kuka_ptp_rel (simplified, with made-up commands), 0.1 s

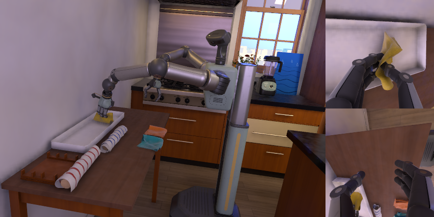R joints 124 43 -119 118 -66 10 -16, 518 -192 136, 19 9 -98, -98 1 -19, 70, tips 0 -45 145, 23 43 146, 0 43 146, -23 43 147. L joints 104 24 -126 60 -42 31 -138, 756 179 77, 25 -34 -91, -17 -94 30, 0, tips 0 10 146, 23 1 146, 0 -8 149, -23 -1 145. Torso joints 686. Base. Camera 211 1559 545, 12 -96 -27, -99 -14 8

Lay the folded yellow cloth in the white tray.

L: PTP_REL {A1 -0.27, A2 0.29, A3 -0.09, A4 -0.23, A5 0.25, A6 0.25, A7 -0.27}
L: GRIP(0.3)
